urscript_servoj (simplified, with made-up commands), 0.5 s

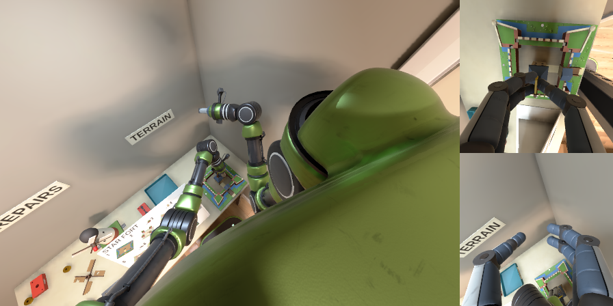R joints 23 -2 140 53 -81 96, 540 -290 1299, 79 -9 -61, -33 -90 -30, 34, tips 0 -26 145, 12 25 147, -12 25 147. L joints -49 27 61 31 -106 58, 390 -206 969, 8 -4 -100, -99 -10 -7, 0, tips 0 8 145, 12 -7 146, -12 -7 146. Torso joints 821. Base. Camera 85 -44 1810, 38 -30 -87, -62 -78 0
right: servoj([0.4058, -0.0387, 2.4438, 0.9287, -1.4091, 1.6744])
right: rq_move(186)
right: set_thumb([0.000, -0.026, 0.145])
right: set_index([0.012, 0.025, 0.147])
right: set_middle([-0.012, 0.025, 0.147])
left: servoj([-0.8510, 0.4749, 1.0628, 0.5407, -1.8583, 1.0043])
left: rq_move(255)
left: set_thumb([0.000, 0.008, 0.145])
left: set_index([0.012, -0.007, 0.146])
left: set_middle([-0.012, -0.007, 0.146])
set_torso([0.821])
set_base([0.000, 0.000, 0.0000])

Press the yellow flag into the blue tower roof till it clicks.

right: set_thumb([0.000, -0.026, 0.146])
right: set_middle([-0.012, 0.024, 0.147])
left: servoj([-0.8535, 0.4720, 1.0256, 0.5304, -1.8103, 0.9777])
left: set_thumb([0.000, -0.004, 0.139])
left: set_index([0.012, 0.005, 0.140])
left: set_middle([-0.012, 0.005, 0.141])
set_base([0.000, 0.000, -0.0002])
